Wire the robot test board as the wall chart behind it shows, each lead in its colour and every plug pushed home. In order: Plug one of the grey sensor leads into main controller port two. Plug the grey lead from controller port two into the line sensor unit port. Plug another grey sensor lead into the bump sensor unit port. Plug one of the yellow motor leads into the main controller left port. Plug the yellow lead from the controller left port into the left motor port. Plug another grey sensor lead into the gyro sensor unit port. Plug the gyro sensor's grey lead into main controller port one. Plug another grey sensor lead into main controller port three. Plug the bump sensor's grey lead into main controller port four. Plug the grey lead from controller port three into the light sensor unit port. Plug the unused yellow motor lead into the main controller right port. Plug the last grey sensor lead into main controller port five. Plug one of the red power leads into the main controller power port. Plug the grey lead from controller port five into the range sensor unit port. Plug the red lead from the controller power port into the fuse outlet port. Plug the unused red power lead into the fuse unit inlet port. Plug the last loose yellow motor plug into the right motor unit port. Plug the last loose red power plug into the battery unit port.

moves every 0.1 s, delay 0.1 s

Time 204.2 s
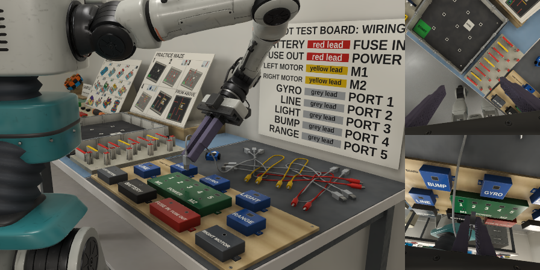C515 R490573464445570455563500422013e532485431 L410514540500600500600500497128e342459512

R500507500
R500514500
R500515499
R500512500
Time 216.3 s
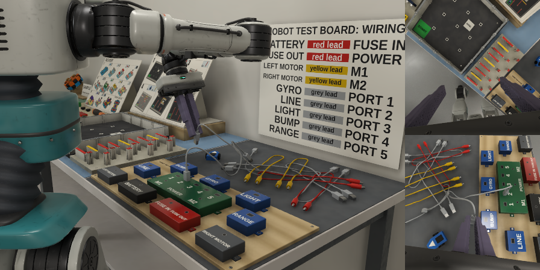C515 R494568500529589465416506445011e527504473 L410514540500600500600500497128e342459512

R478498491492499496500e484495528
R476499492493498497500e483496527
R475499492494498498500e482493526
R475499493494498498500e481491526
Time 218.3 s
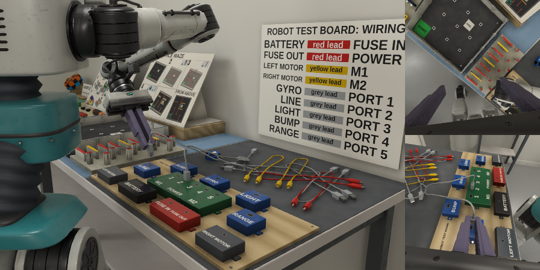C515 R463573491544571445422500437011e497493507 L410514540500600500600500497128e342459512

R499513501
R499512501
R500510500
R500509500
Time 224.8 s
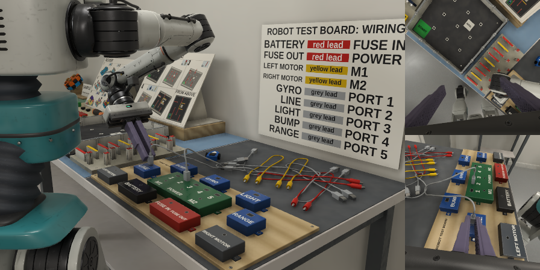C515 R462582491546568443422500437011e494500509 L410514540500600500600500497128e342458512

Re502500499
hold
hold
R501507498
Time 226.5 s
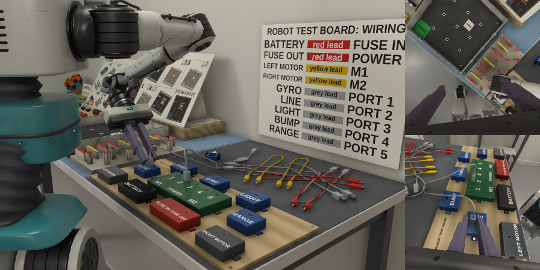C515 R462584491545570445422500437021e494499509 L410514540500600500600500497128e342459511

R495493505
R491487510
R489482515
R489478515
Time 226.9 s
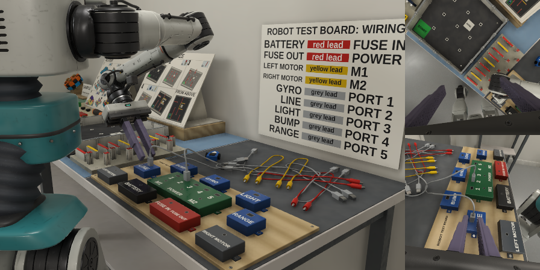C515 R460580493545570445422500437021e493497510 L410514540500600500600500497128e342459511

R492481510
R496490505
R499498501
hold
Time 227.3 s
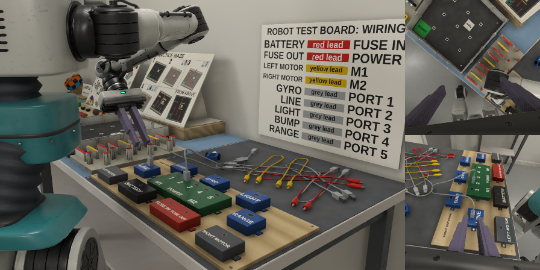C515 R457573498545571445422500437021e490494511 L410514540500600500600500497128e342459511

hold
hold
R502501503500499501500
R505502508500498503500
R509502512501496505500
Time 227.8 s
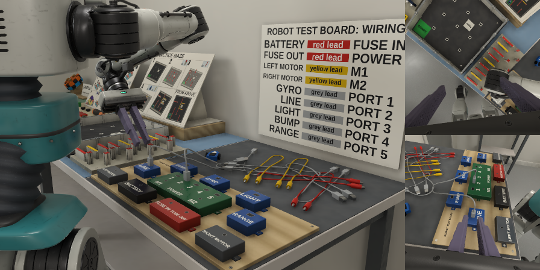C515 R457573499545571445423499436021e490494511 L410514540500600500600500497128e342459511

R514502516502494507500e512493493
R519500519502493508500e516489490
R523495518501492510500
R525488514500490513500
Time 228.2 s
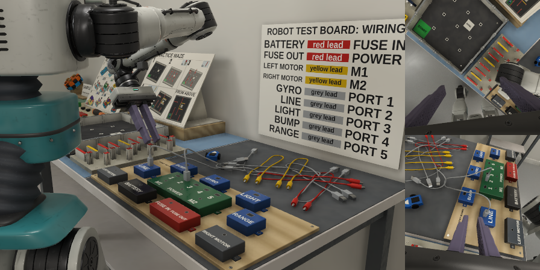C515 R464573506541577451429492430021e496491508 L410514540500600500600500497128e342459512

R527483509500489514500
R529480506500488515500
R530479504501486516500
R530479502502484516500
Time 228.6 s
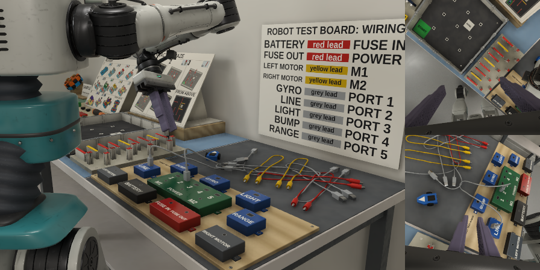C515 R475567510532584456444480420021e510487496 L410515540500600500600500497128e342459512

R529480500503483515500
R529481497504483515500
R528482495505482514500e524502453
R526484493506482513500
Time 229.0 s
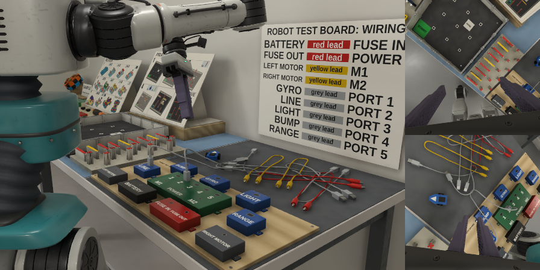C515 R490557510518594469475474407021e525487476 L410515540500600500600500497128e341459512

R523486492507482511500
R521488491507482509500
R518490491507483508500
R516491491507485507500
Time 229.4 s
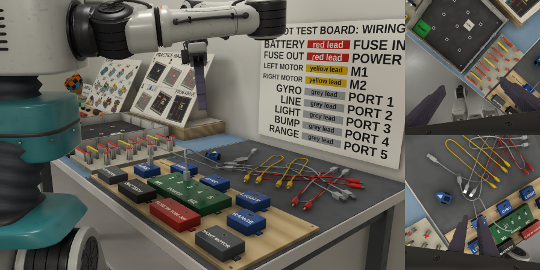C515 R500551506508598484506483402021e532492455 L410515540500600500600500497128e342459512

R513493491507486505500
R510496492506488504500
R508497493505490503500
R507498494504492502500
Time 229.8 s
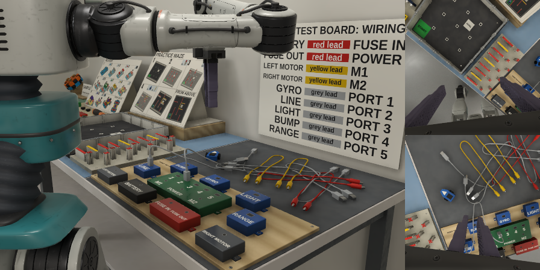C515 R505548503502600496526495404021e534499441 L410514540500600500600500497128e342459512

R504498496503494501500
R502499498502497501500
R501500499
R500500500500500500500
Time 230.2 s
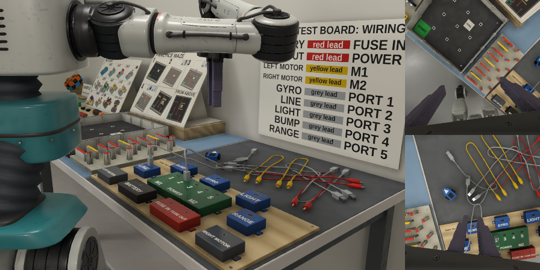C515 R507547501500600500533500406021e534502435 L410514540500600500600500497128e342459512

R500500500
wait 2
R501502501500500499500
R503503502501500497500
R506506505502500493500
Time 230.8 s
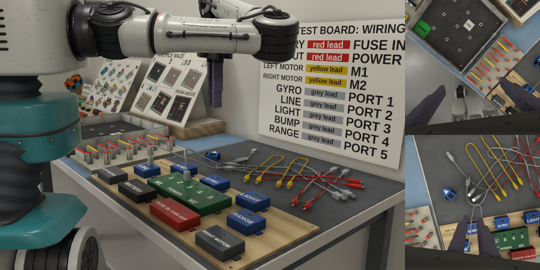C515 R507548501501600500534500406021e534502434 L410514540500600500600500497128e342458512

R509509507504500490500
R513512510505500487500
R516514512506500484500
R517515513506499483500
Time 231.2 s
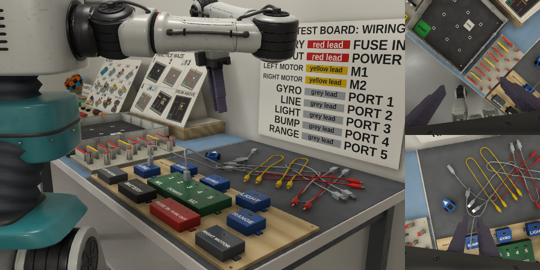C515 R512552505518598506533500406021e534502435 L410514540500600500600500497128e342458512

R517515513506499482500
R517515513507500482500
R517514513507500482500
R517515513506500483500
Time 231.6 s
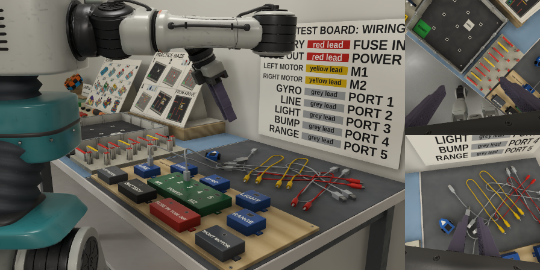C515 R520559511544588516534500406021e534500439 L410514540500600500600500497128e342458512

R515517513506500484500
R512521510505500486500
R509525507504500489500
R506525505503499493500
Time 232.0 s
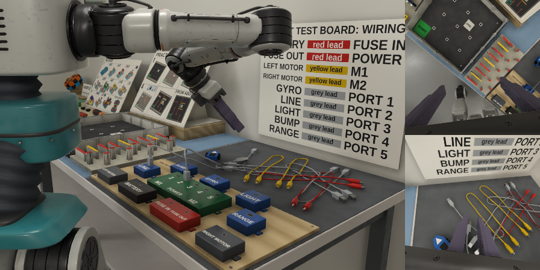C515 R526568516563574522534499406021e534499447 L410514540500600500600500497128e342458512

R503522503502499497500
R502515501501500499500
R501509500
R500504500
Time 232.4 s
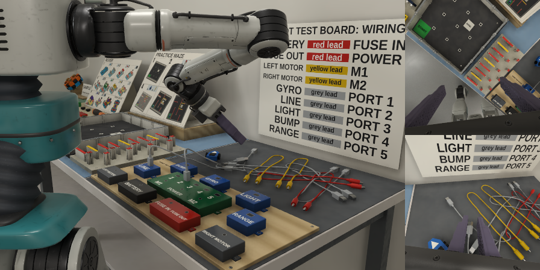C515 R527576517567571524534500406021e533500453 L410514540500600500600500497128e342458512

hold
hold
R499500500502500501503
R498502500504500503500
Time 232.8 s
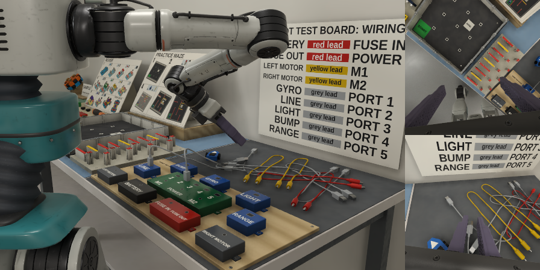C515 R527577517567571524534500406021e533501453 L410514540500600500600500497128e342458512

R497506499507500505500
R498510499509499505500
R497515499509499505500
R497519499508500505500
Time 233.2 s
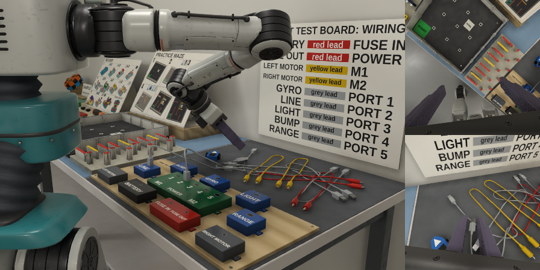C515 R526580517561572533534513407024e534501447 L410514540500600500600500497128e342459512

R499520500505500503500
R500518500
R499514500
R500510500
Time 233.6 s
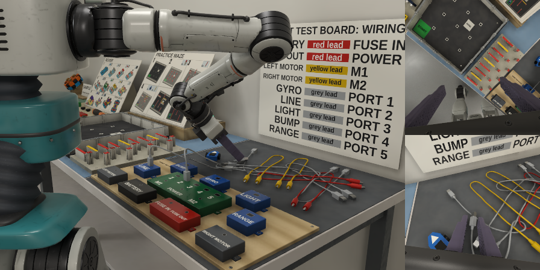C515 R525589516559572537534520408024e534502447 L410515540500600500600500497128e342459512

R500505500
R500502499500500501500
hold
R500501499500500500476
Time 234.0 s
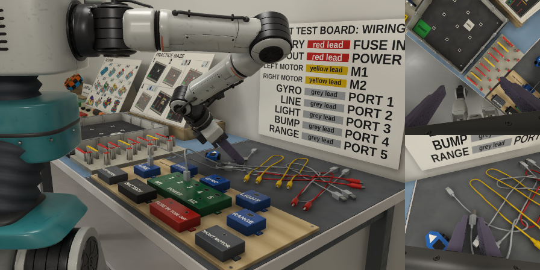C515 R525590516559572537534520408023e533503448 L410514540500600500600500497128e342458512

R500501500
hold
hold
hold
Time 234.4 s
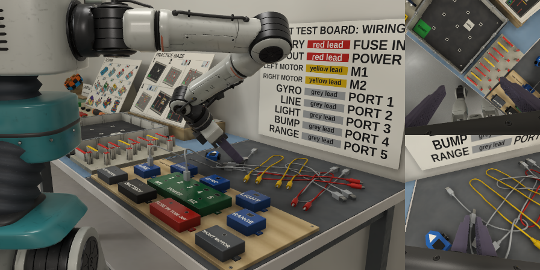C515 R525590517559572538534521408011e533503448 L410514540500600500600500497128e342458512

hold
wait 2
R501497499
R500491499
R499480500499499500500
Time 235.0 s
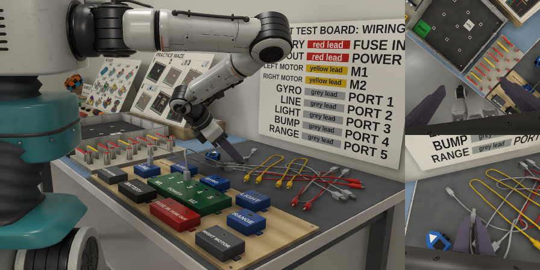C515 R525589516559572537534520408010e534503448 L410515540500600500600500497128e342459512

R498472499497498499500
R495468496490495496500
R491466494482492493500
R486466491473487492500
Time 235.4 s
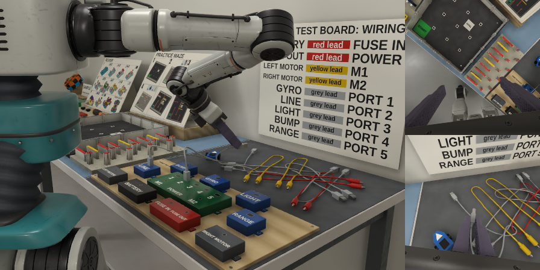C515 R524577515559574533540509409010e534501443 L410514540500600500600500497128e342459512

R481467488465483491500
R478473485460480493500
R477481485458479495500
R476489484457478498500
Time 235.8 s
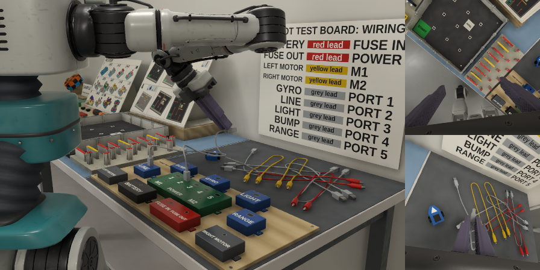C515 R515564509562578508561459432010e532498456 L410515540500600500600500497128e342458512

R476496484457478502500e482485546
R476499484458478506500e480480541
R475498484458479508500e480481538
R474499484458479512500e475477537
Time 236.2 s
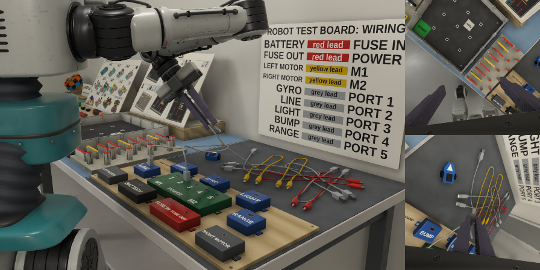C515 R504562502561576478577437493010e525492475 L410514540500600500600500497128e342459511

R475499484459480515500e475480532
R475499485462482518500
R476502486465484519500
R481510488471488517500
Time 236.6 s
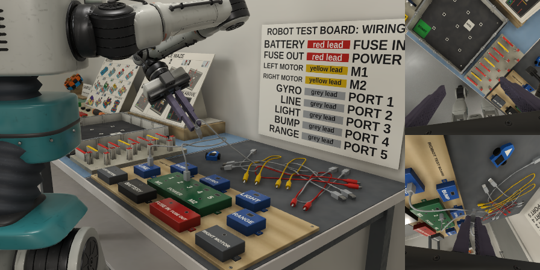C515 R493561495554568451582469548010e515486490 L410515540500600500600500497128e342459512

R486516491479492514500
R491521495488495509500
R496522498495497505500
R499517499
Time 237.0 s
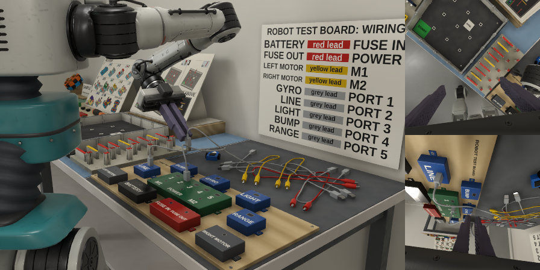C515 R488569492549561438578499562010e511493496 L410514540500600500600500497128e342459512

R499510500
R500504500
R500501500500500500500e499497501
hold
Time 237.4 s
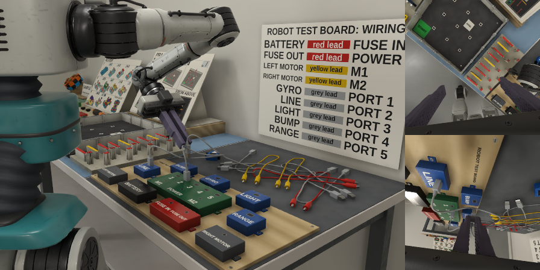C515 R487573492549562438578500563010e510496497 L410514540500600500600500497128e342459512

hold
R502496498502500501500
R503492496504500502500
R504495494
